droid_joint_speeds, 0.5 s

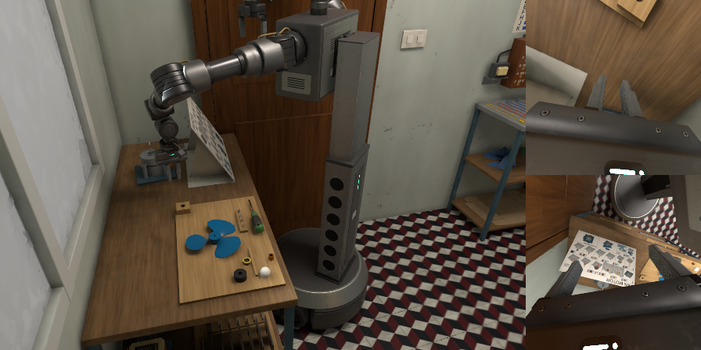R joints 145 -2 -92 109 -61 49 138, 311 45 533, -1 0 -100, -97 24 1, 110. L joints 83 69 -118 102 -57 -10 90, 394 501 88, 0 0 -100, 52 85 0, 24. Torso joints 853. Base. Camera -556 1379 842, 45 -73 -52, -85 -52 -2

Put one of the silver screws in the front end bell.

[0.00, 0.00, 0.00, -0.01, 0.00, 0.00, 0.00, 0.00, -0.23, 0.50, -0.03, 0.48, 0.18, -0.32, -0.04, 0.78, 0.000, 0.000, 0.000, 0.000]
